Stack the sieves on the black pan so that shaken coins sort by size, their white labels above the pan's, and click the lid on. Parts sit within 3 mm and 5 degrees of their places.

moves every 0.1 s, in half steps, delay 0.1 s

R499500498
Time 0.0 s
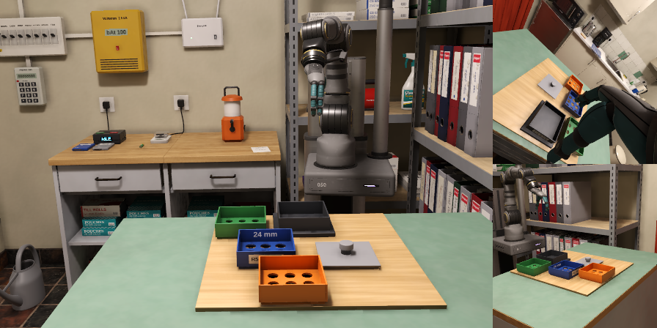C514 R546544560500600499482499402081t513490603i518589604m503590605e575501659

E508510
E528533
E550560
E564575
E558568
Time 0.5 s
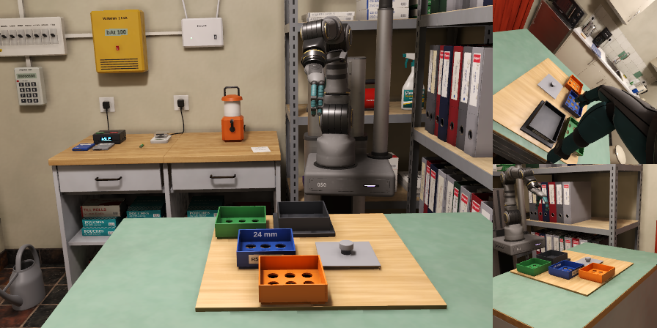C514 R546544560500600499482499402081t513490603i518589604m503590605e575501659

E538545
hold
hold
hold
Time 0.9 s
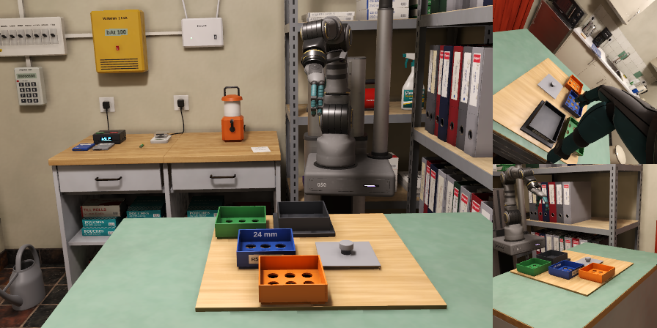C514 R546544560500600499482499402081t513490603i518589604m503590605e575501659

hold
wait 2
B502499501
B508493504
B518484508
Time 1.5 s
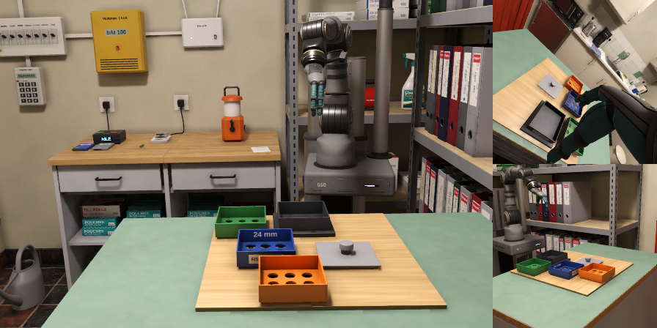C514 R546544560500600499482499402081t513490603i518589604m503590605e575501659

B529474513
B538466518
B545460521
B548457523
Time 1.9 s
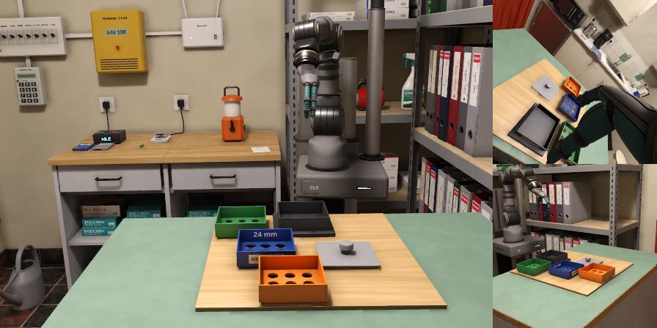C514 R539544550500600499486499401081t513490603i518589604m503590605e565501650

B549457523
B547459522
B542463520
B535470517
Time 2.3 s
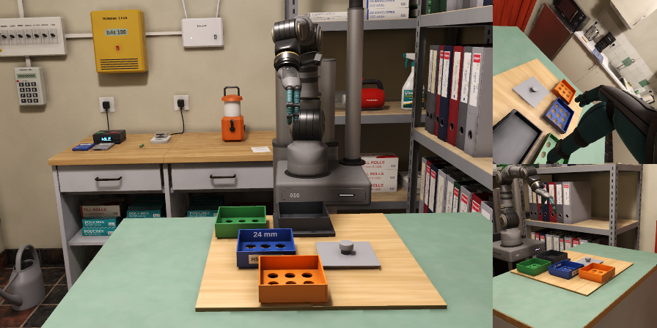C514 R526544531500600499492499400081t513490603i518589604m503590605e546501633

B525478512
B514488506
hold
hold
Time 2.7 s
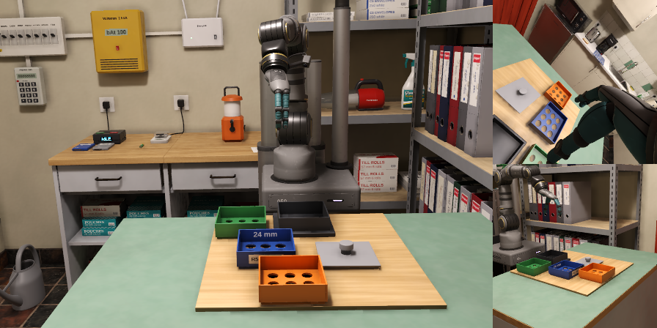C514 R519544520500600500496500400081t513490603i518589604m503590605e536501623

hold
hold
hold
R481518498502516502500t500505501i500495501m500494500
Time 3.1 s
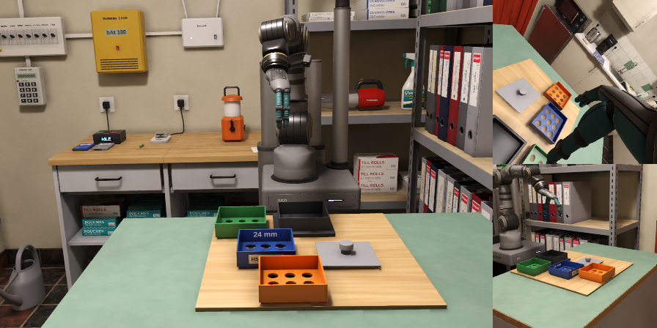C514 R520544520500600499496499400081t513490603i518589604m503590605e536501623

R461540499505534503500t500511501i500489501m500489500
R434570501507560505500t500511501i500487501m500488500
R416590503510578506500t500512500i500489500m500488500
R404604510512592506500t500511500i500489500m500488500
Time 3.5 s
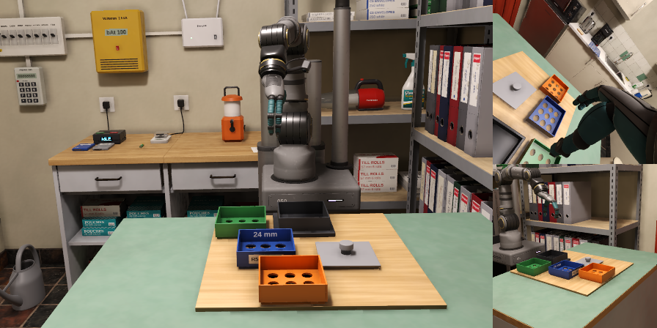C514 R515548520499600502482501402067t513499605i518578606m503580605e536501622

R401610514513596505500t500511500i500490500m500488500
R402612520513600503500t500512500i500489500m500488500
R405614524515600503500t500511500i500488500m500488500
R408614529515600501500t500510500i500494500m500495500
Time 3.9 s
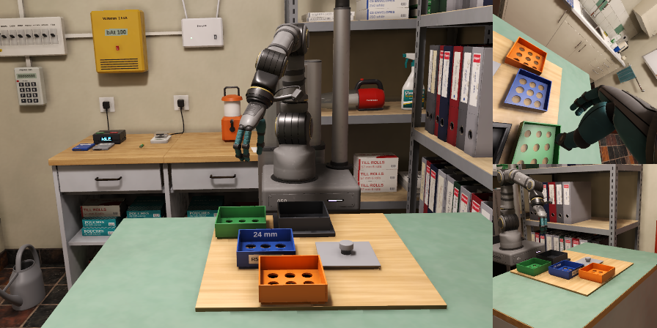C514 R501565522500600509437507423040t513512605i518565606m503565605e535501614

R411616534514600499500t500503500i500495500m500495500
R419618539514598497500t500504500
R429618539511594495500t500506498i500494498m500496499
R446606533509578496500t500502500i500499500m500499500
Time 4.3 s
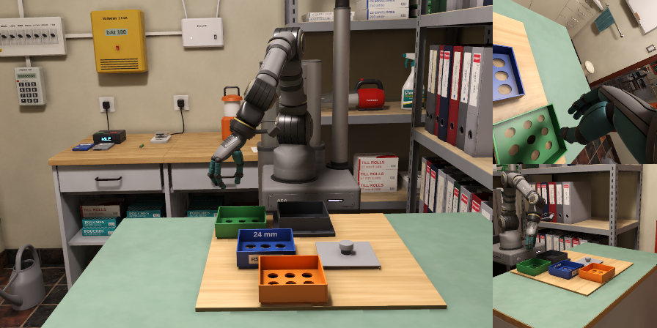C514 R487583527508598515407513466024t513520605i518557606m503557605e530504601

R463586525505556497500i500501500
R479556515504532499500
hold
R497510503
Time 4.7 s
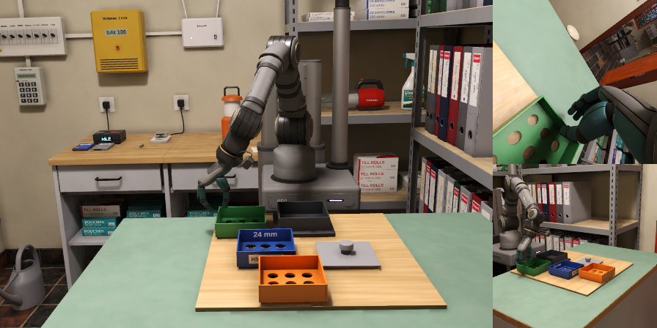C514 R480598532516598515401516502021t513522605i518556605m503556605e526509590

R500502500500502500500
hold
hold
R500512500t500504500i500497500m500497500
R500526502t500506500i500495500m500495500
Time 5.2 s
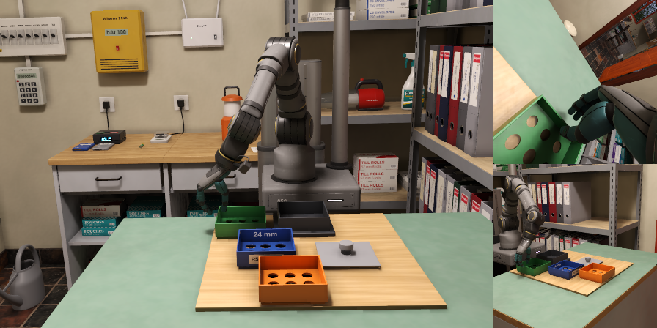C514 R480599532516598515401516505021t513522605i518556605m503556605e525510589

R500536502t500506500i500495500m500495500
R500538502t500506500i500495500m500494500
R500534502t500505500i500495500m500494500
R500526502t500506500i500495500m500494500
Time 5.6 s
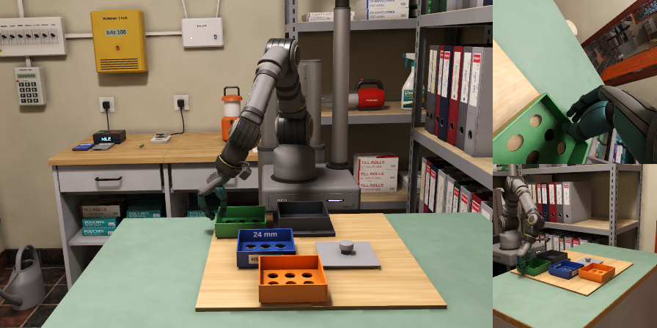C514 R480604532516598515401516505009t513529605i518551605m503550606e525511587

R500516500t500506500i500494500m500494500
R500510500t500504500i500494500
R500508500t501508497i500496498m500497498
Rt502520491i499490495m500495496
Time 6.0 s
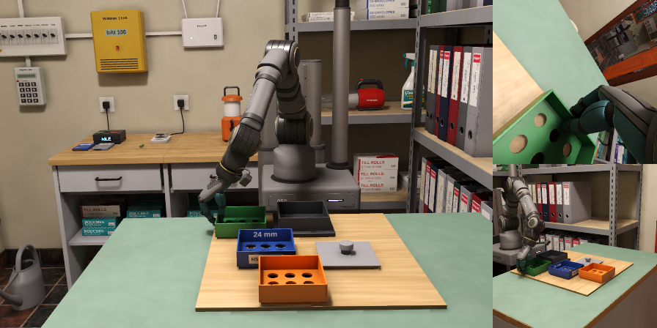C514 R480607533516598515401516505000t512532606i518545606m503544606e525512586

Rt504531483i498484490m501491494
Rt505532482i498483490
Rm501490495
Rt504530483
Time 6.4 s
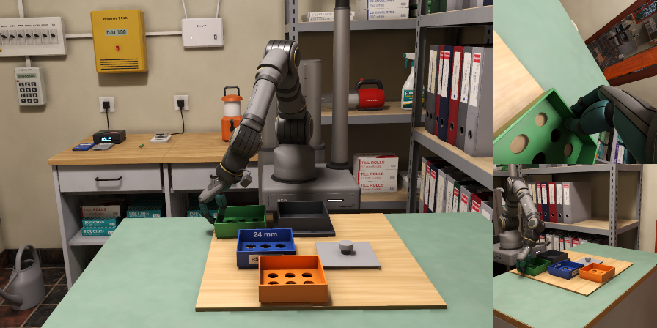C514 R480607533516598515401516505000t513534604i519544605m505544605e525512586

hold
hold
Rt505530483
hold
hold
Rt504530483
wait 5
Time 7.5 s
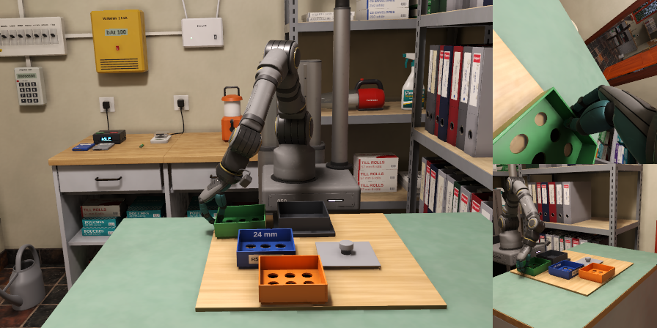C514 R480607533516598515401516505000t514534604i519544604m507544605e525512586

R500474498
R504442499
R526406504500500502500
R556390512503498503500
R597410521504498507500
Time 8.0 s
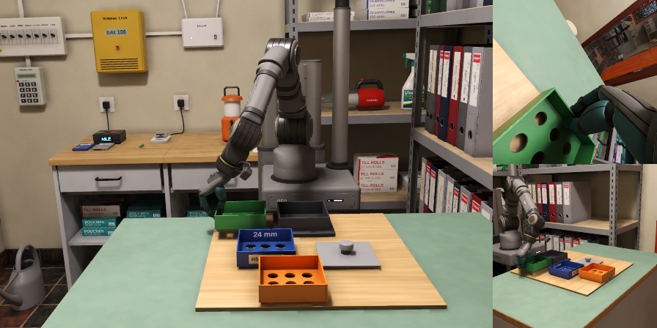C514 R481601533516598515401515505000t514535604i519544604m507544605e526510589

R627440528507500511500
R649472534509500512500
R654488535509500512500
R636496531509498510500
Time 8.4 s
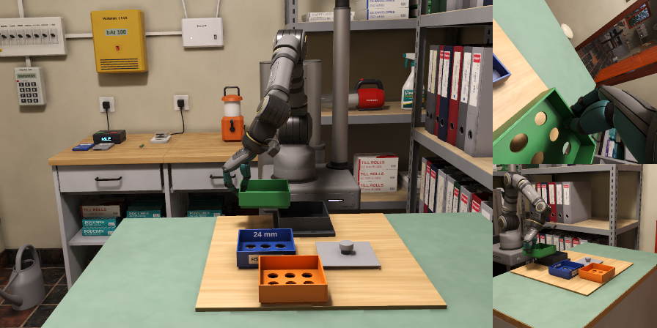C514 R498590537511598517401510504000t514535604i519544604m507544605e533505599

R610500524506500509500
R569500517
R537500508
hold
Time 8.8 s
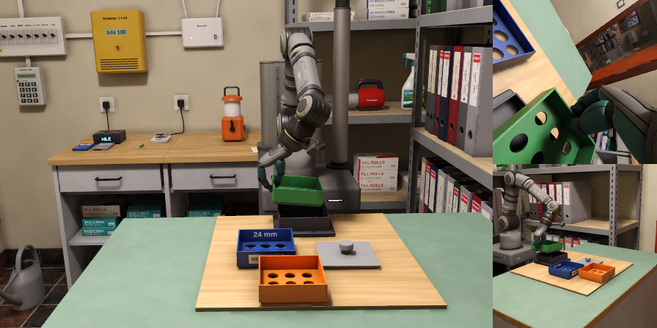C514 R516589541505598521400505504000t514535604i519544604m507544605e537503602

hold
hold
hold
R499506486507500496500
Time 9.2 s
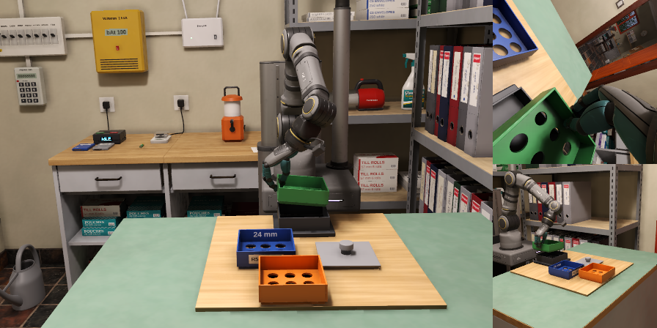C514 R518589542505598521400504505000t514535604i519544604m507544605e537503602

R496512472513500493500
R496520464513500495500
R496522466
R499522476
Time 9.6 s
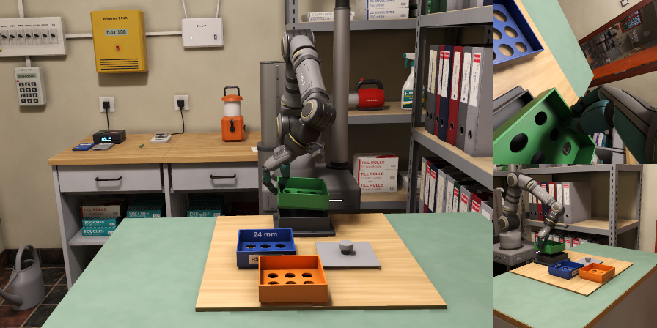C514 R518591538507596527400506505000t514535604i519544604m507544605e537505597

R501518485502500500500
R504514491
R505510497502500498500
R503512497500500492500
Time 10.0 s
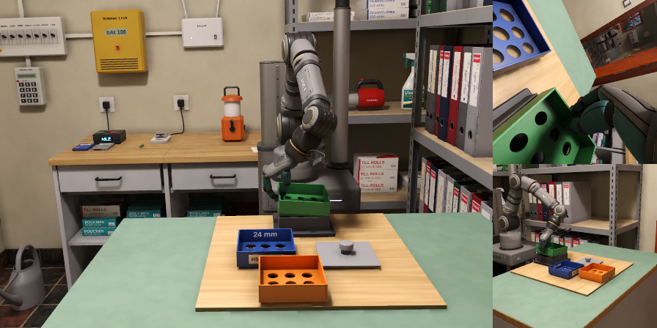C514 R518594536507596528400506505000t514535604i519544604m507544605e537507592

R498514498499500486500
R495514495499502486500
R496510493498502490500
R497508495493502495500
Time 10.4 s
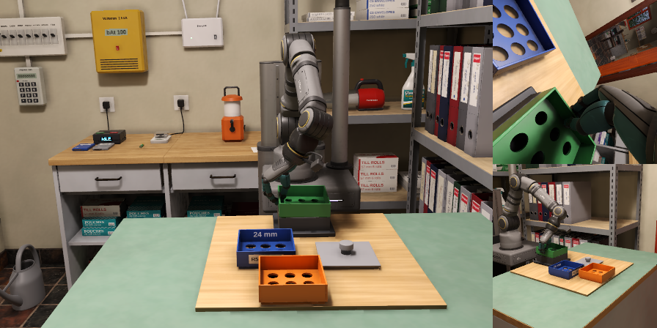C514 R518596535513595528401512506000t514535604i519544605m507545605e536508591

R498508500487502499500
R498506502486500501500
R497504505490498500500
hold
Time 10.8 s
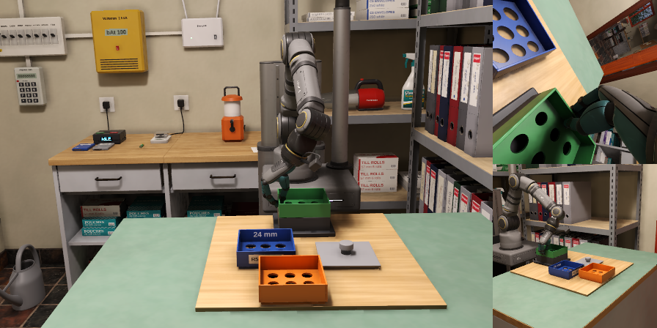C514 R518597535514596522401513505000t514535604i519544604m507545605e536507592

hold
R498500500
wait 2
Rt502516493i498491496m499495497
R500498500t500499500i500499500m500499500
R500496500i500501500m500501500
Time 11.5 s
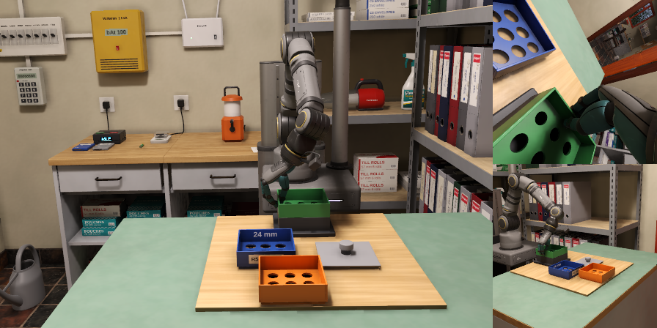C514 R518597536514597521401513504000t514534604i518544605m507545605e536506594

R500494500t500499500i501502500m500502500
R498494500t500499500i500502500m501502500
R498492500t500498500i500503500m501503500
R498484500t500492499i500510500m499508500
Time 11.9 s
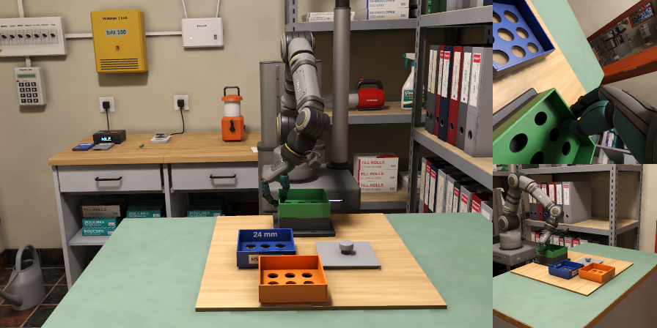C514 R518597536514597521401513504003t514532605i519547605m508547605e536506594

R499474494t499491500m498508500
R493466471492500500500t499493500i500506501m498506500
R487462441484502502500i499502501m497503500
R479470406471502500500
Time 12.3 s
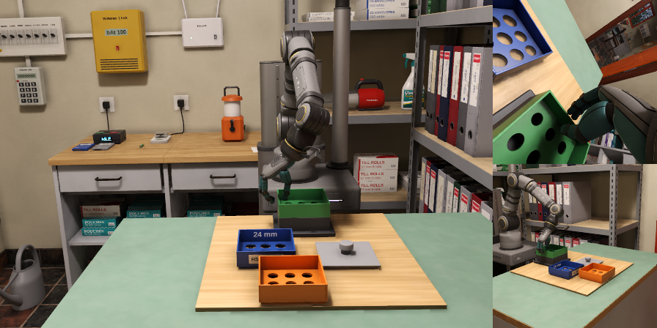C514 R518594535514597520401513504019t513524605i519556605m506555605e536506595

R475482381465502500500i499500500
R472494367459502501500m499500500
R470500359457504501500
R470502357457504500500e486540438
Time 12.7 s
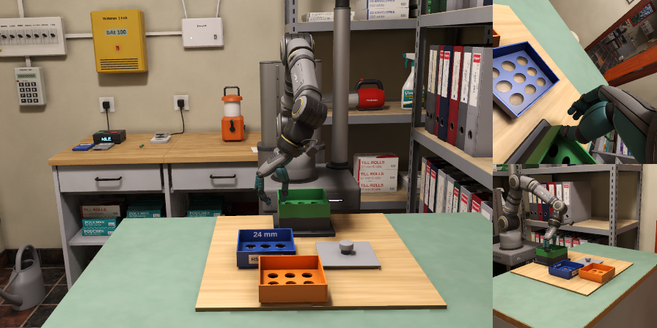C514 R515590518514599505401514503021t513522605i518556606m504556605e535508590

R472504357457504500500e483544436
R472504357455502500500
R472506357455504500500
R472506357455502500500
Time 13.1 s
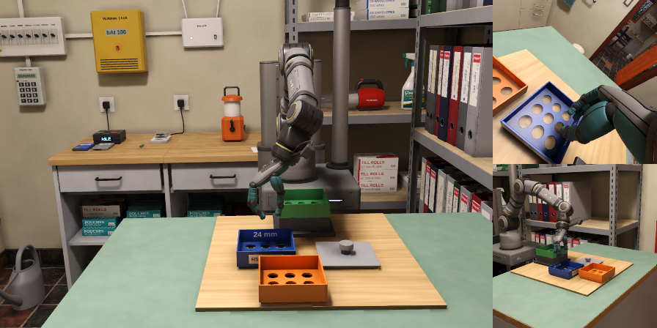C514 R510590496514597482401514502021t513522605i518556606m504556605e533515580

R470508357455504500500
R470516359457502500500
R472526369459504501500
R479540398467502501500
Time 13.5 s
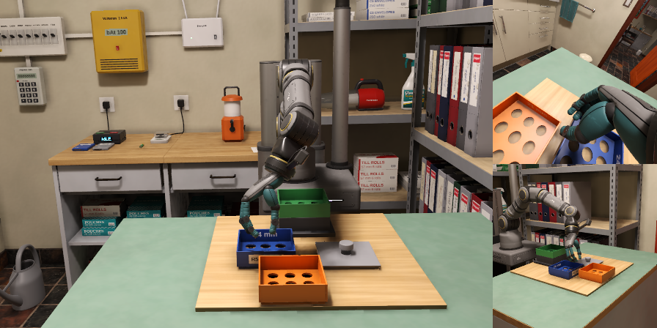C514 R506591473514591460401515501021t513522605i518556606m504556605e532526569

R486548431478502501500
R494540464
hold
hold
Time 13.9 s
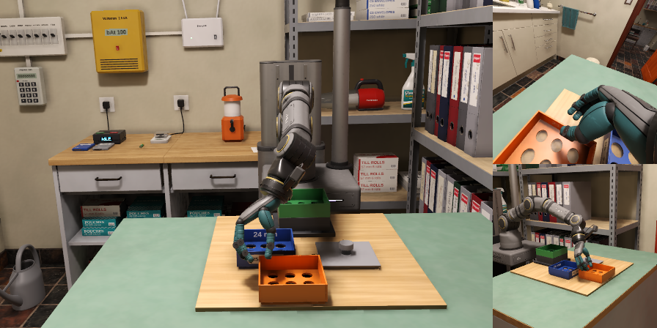C514 R504598459513585448401515500021t513522605i518556606m504556605e531537562

hold
hold
R498512498498498500500t500504500i500496500m500497500
R500524498t500506500i500494500m500495500
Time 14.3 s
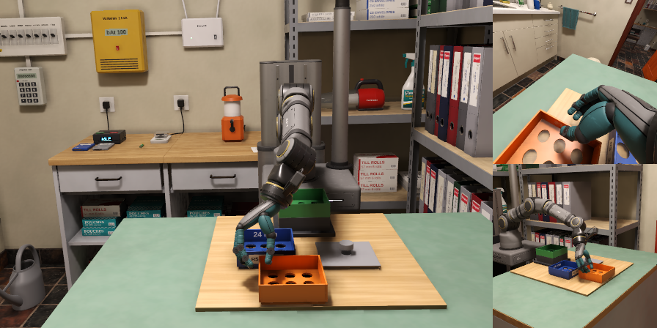C514 R504599458513584447401515499021t513522605i518556606m504556605e532538561

R500536498i500494500m500495500
R500538498t500505500i500493500m500494500
R500534500t500505500i500493500m500494500
R500526500t500505500i500493500m500494500
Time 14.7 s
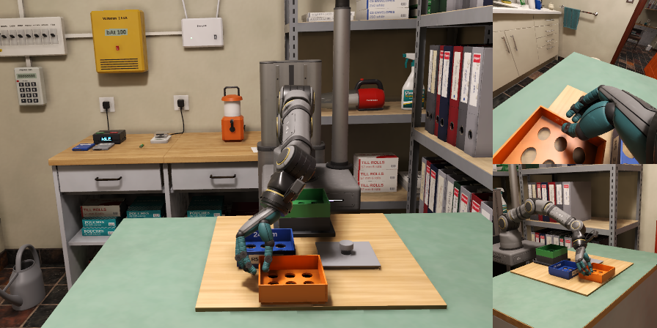C514 R504603458513584447401514498009t513528605i518549606m504550606e532540561

R500516500t500505500i500495499m500494500
R498510500t500504500i500497499
R498508500t501513495i499491496m500497497
Rt503525488i498486494m500495496
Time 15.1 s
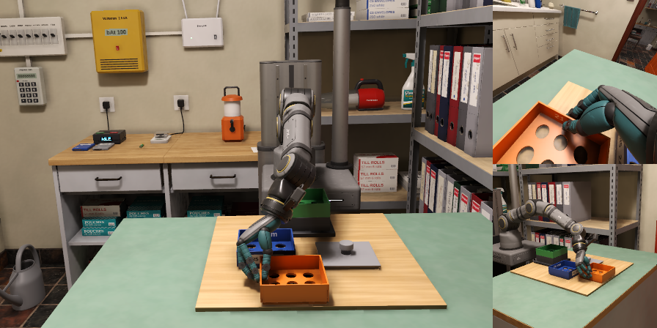C514 R504606458513583446401514498000t513530606i518542605m504544606e532541560

Rt505534481i498481490m501492495
Rt504533481i497482490m501493496
Rt504532482
R498504500m499493496
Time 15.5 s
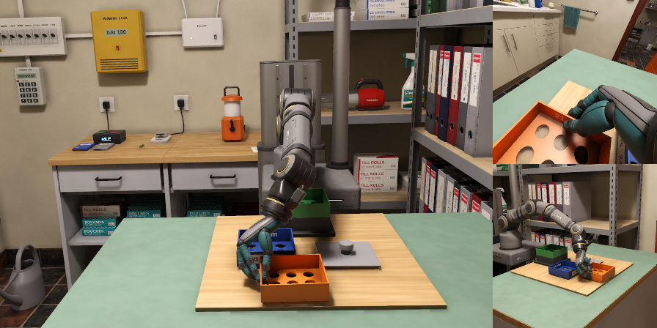C514 R504607458513583446401514498000t513533605i518542605m505543604e532541560

Rt504530483i497480489
hold
Rt505530483
hold
hold
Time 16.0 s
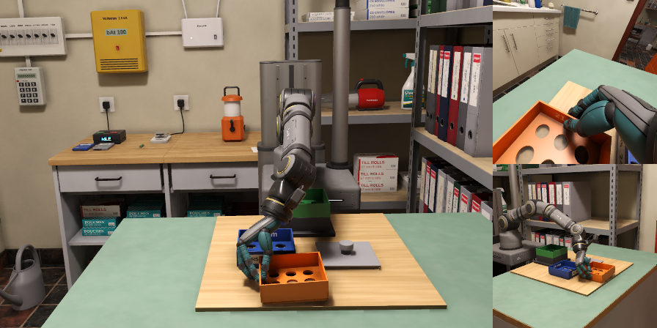C514 R504607458513583446401514498000t513533604i518542605m503543604e532542560

hold
hold
Rt504530483
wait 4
R498478500
R498448502
R498404502502498500500
R498374511500492500500
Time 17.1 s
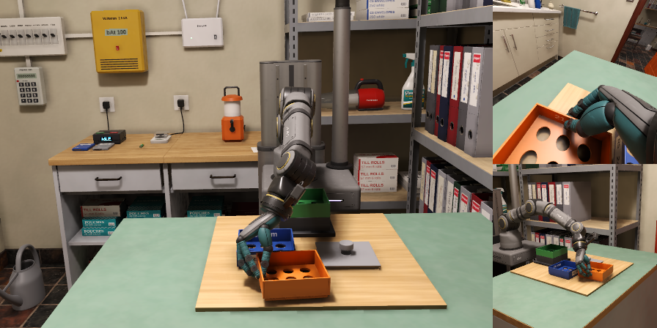C514 R504603458513584447401514499000t512533604i518542605m503544605e532541560

R499370531502474500500
R502388555502454502500
R506422579503434503500e455384600
R512456596501420506500
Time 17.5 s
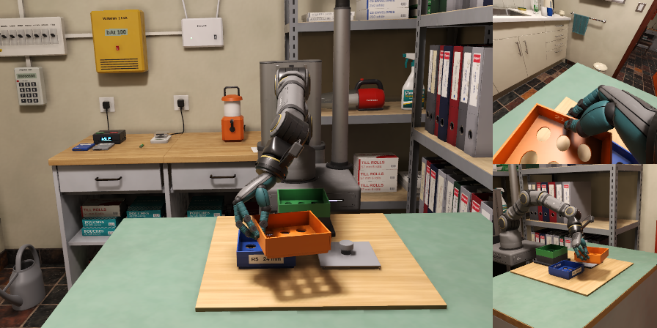C514 R504584463520584450402514485000t512533604i518542605m503544605e530529567

R518480607501412506500
R526492613499408506500
R530496616497408507500
R535496619497406507500
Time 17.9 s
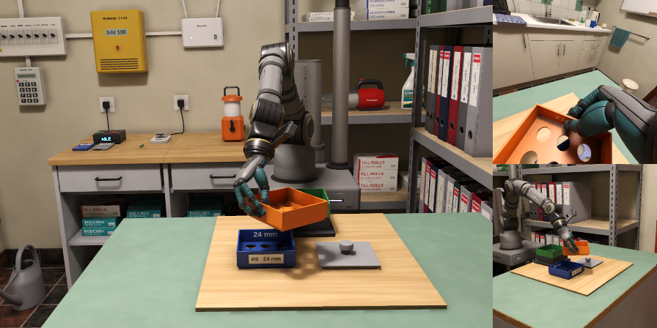C514 R507581479537585464419511443000t512533604i518542605m503544605e521514584

R540496622495406507500e403490616
R543494626495406507500e395510616
R546490629493408506500
R546486629493410504500
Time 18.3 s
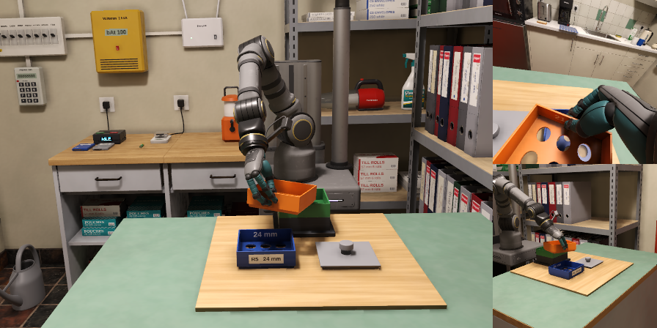C514 R513582499546587484455507411000t512533604i518542605m503544605e508510601

R541486616492422502500
R532488595494438499500
R520492561496460499500
R511494532500478498500
